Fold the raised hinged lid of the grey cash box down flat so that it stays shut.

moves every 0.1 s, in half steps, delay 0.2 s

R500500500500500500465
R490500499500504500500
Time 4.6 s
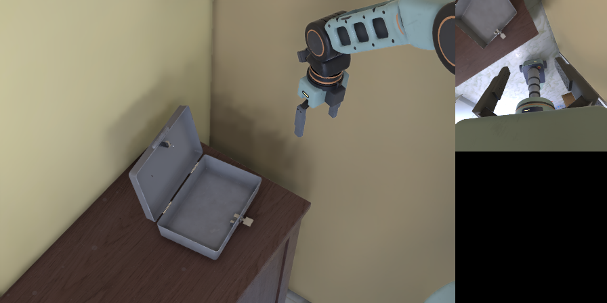C551 R554790500500600500580500559080e591669437

R475500501499508503500
R450502501500516504500
R429504504500526507500
R404506504500534509500
R384508506499542510500
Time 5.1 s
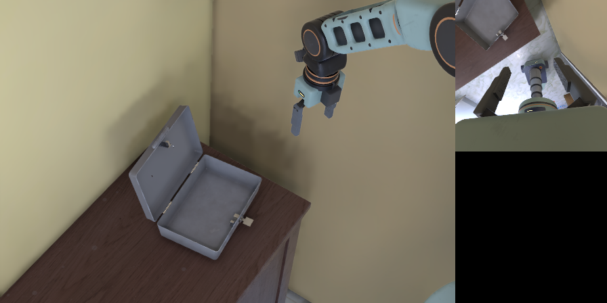C551 R551790500499600500583501556067e590670437

R371510507500546512500
R366512507500548512500
R364514508500548512500
R364516508500548512500
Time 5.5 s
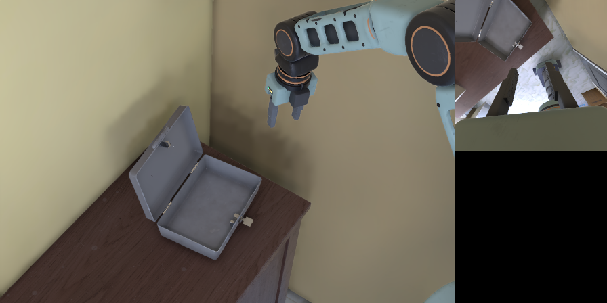C551 R535791500494600500592505539045e582674438

R364518508499548514500
R364522508499548514500
R365526510499548514500
R368530511501550513500
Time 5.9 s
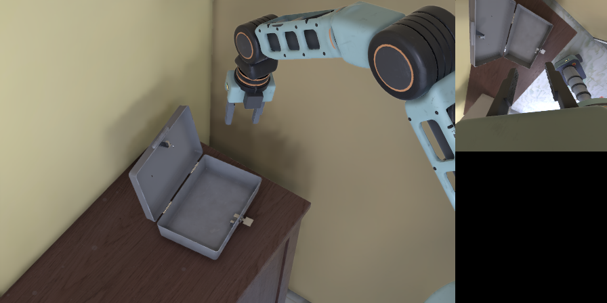C551 R514794502489599502598511513045e570682439

R369538513500550512500
R373546512500548512500
R385552513500546512500
R404558513500540512500
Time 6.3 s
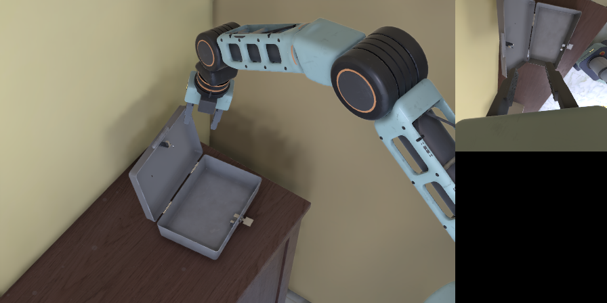C551 R493798503483598505597518487045e559693439

R428556511501534511500
R450550510500526509500
R470540508501520506500
R482528505
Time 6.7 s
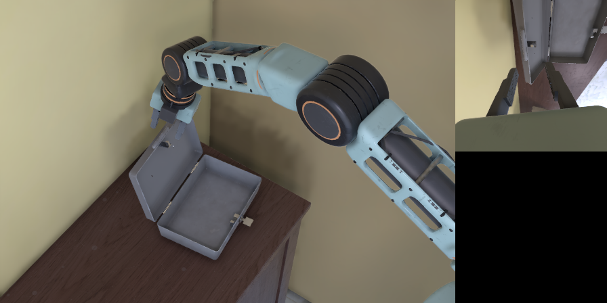C551 R476807505479597509591523464045e549707439

R493516504501508502500
hold
R500502500
hold
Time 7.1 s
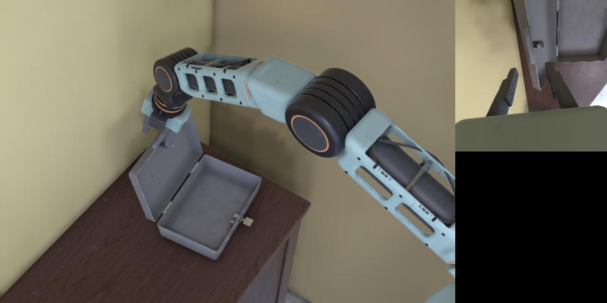C551 R472813506477597512586526457045e546713439

hold
hold
R496514505
R491532508
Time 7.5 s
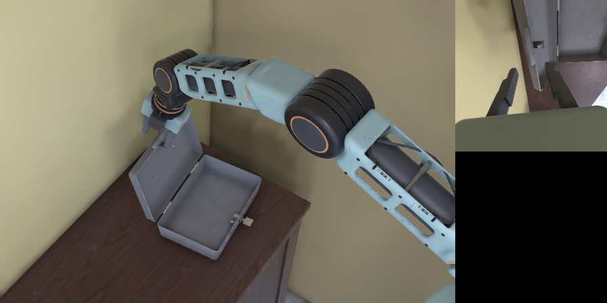C551 R472813506477597512586526456045e546713439

R485554511
R483566510
R488564507
R495556503501500502500
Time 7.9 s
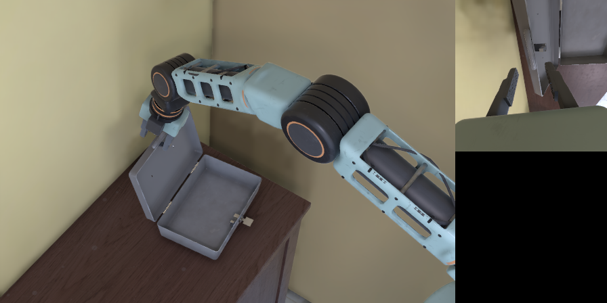C551 R470818508477597512586526456045e545718440

R510534497503500505500
R525512488505500509500
R544492477507500512500
R560484468508500514500
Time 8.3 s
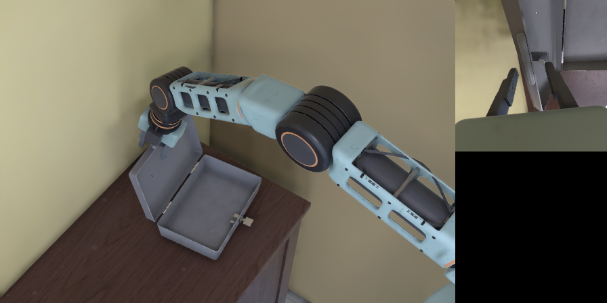C551 R470827508476596512586527456045e543725441

R578488460508500518500
R592496452509500520500
R602508449510500522500
R604522448512500521500
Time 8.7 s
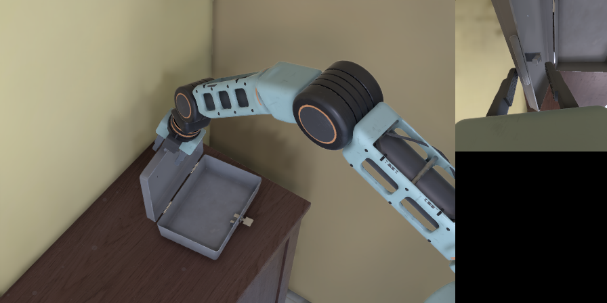C551 R479825503468593517583536458045e549711441

R597534449512500521500
R590546451513500523500
R583558455511500524500
R575570457511500524500e625570601
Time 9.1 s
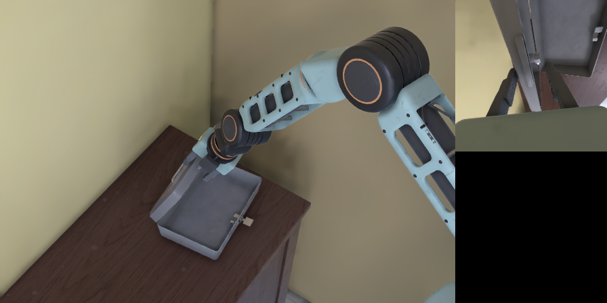C551 R494828496457587522578548460045e565699449

R562576463511500524500e610592592
R549580472510500522500
R536574482509500520500
R526564490507500517500
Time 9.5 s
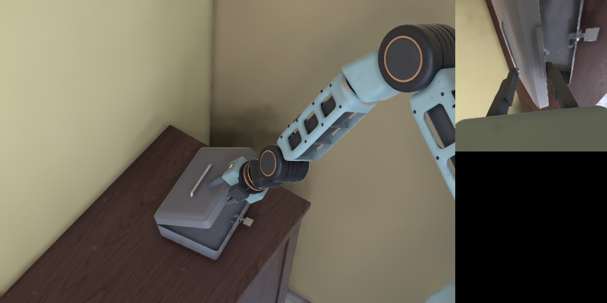C551 R506839489446580528571560464045e584708464

R521548493507500512500
R518538492505500509500
R514528492504500507500
R512522489503500505500
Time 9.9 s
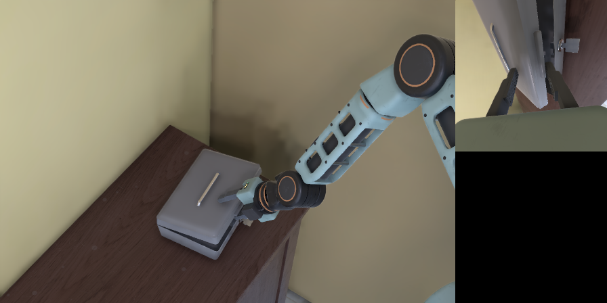C551 R511849487440574531565568466045e594723473

R512516489503500505500
R513516490
R510518494
R509520495
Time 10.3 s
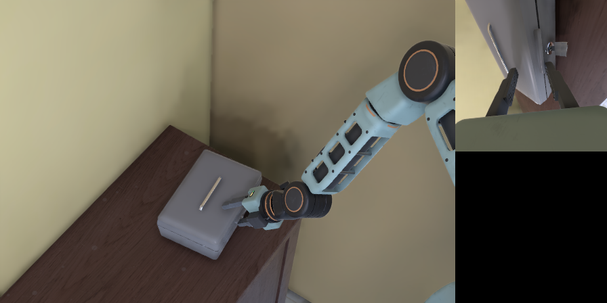C551 R512853486438571532563570468045e598729476

R507516496
hold
hold
hold
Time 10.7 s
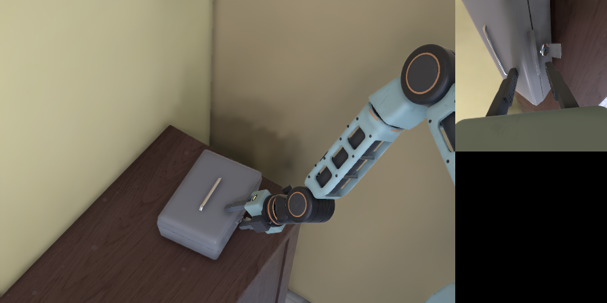C551 R513855485436570533562572468046e600732477

R514496492
R523478487498500497534
R535450480
R539420480
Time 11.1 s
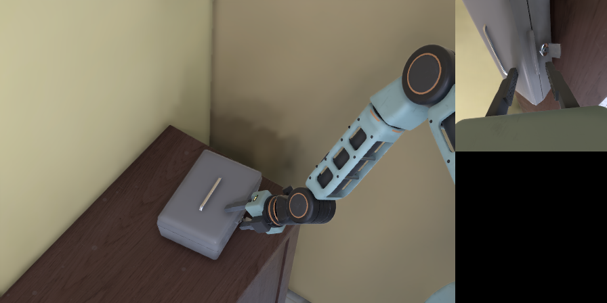C551 R514855485436570533562572468046e601733477

R541396479
R537384481
R530386483
R522400485
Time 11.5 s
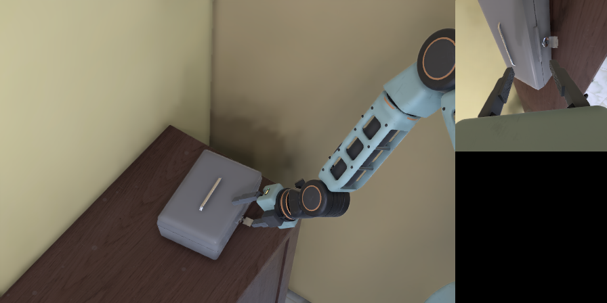C551 R520843482437570533563571468074e605722475

R514424492
R507446496
hold
R502486499
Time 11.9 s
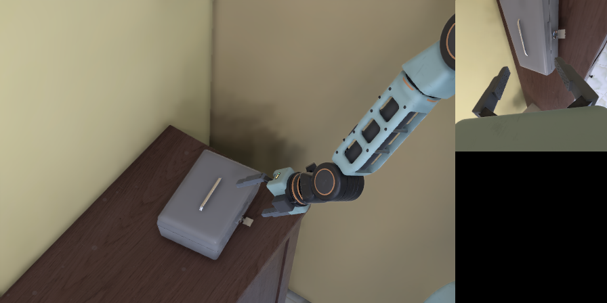C551 R523828480437571533563571468080e609705470

hold
hold
hold
R502498496
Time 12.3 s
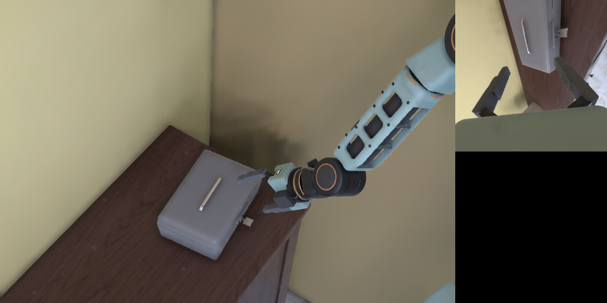C551 R523825480437571533563571468080e610702469

hold
R501498497
R497500499
hold
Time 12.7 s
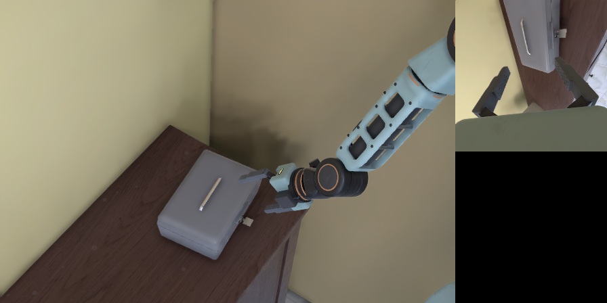C551 R524825480437571533563571468080e610701468

hold
R499498498
hold
hold
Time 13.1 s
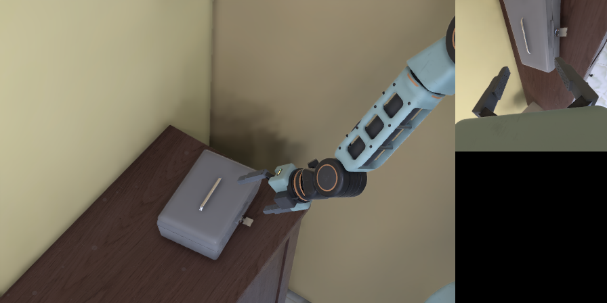C551 R524825480437571532563571468080e610702468

R503498501
hold
hold
hold
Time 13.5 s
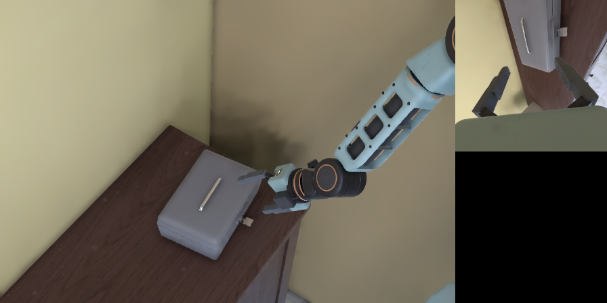C551 R524825480437571533563571468080e610702468

hold
hold
hold
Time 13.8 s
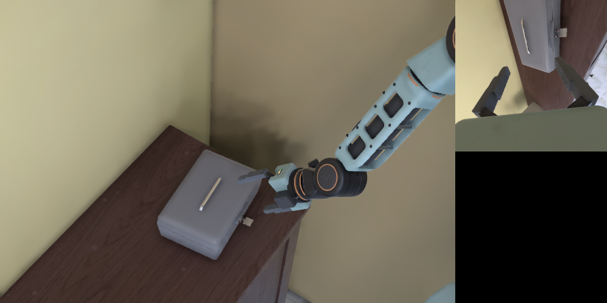C551 R524825480437571533563571468080e610701468

hold
hold
R500500500
hold
hold
hold
hold
hold
hold
hold
hold
hold
hold
hold
hold
R501498497
R501498495
hold
hold
R502500503
hold
hold
R503498501
R498500501
R497500499
hold
R497498499
hold
hold
R502498499
hold
R502500499
hold
hold
hold
hold
hold
hold
hold
hold
hold
hold
R502498499
hold
hold
R504498495
R501500497
R498500497
R497498499
R496498498
hold
hold
hold
hold
hold
hold
hold
hold
hold
hold
hold
hold
hold
hold
hold
hold
hold
hold
hold
hold
hold
hold
R504500502
hold
hold
hold
R500498500
R499498498
hold
hold
hold
R503500501
hold
hold
hold
R502498499
R497500499
hold
hold
hold
hold
hold
hold
hold
hold
hold
hold
R500498500
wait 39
done
